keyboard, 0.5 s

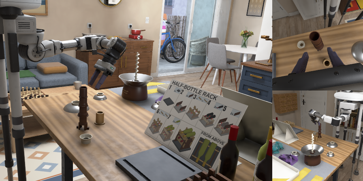R -176 377 1287, -45 83 -33, -59 0 81, 57. Base. Camera 598, 2 29 96, 100 -7 0

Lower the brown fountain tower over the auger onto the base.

> a44 f25 s31 k1
